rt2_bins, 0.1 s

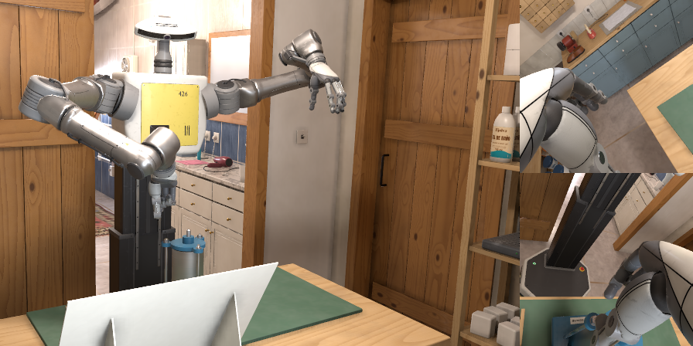R 524 -220 255, 0 -2 -100, -84 54 -1, 11, tips 16 31 122, 18 70 124, 7 47 80, -11 43 71. L 522 340 553, 0 0 -100, -100 0 0, 104, tips 9 10 133, 25 -112 135, 7 -113 135, -11 -113 131. Base. Camera 1878 -830 626, -81 56 -16, 56 83 4

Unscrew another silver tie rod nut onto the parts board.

0 128 147 128 128 128 91 227 128 128 128 128 128 128 128 128 128 128 128 128 128 128 128 128 128 128 0 128 128 128 128 128 128 128 128 128 128 128 128 128 128 128
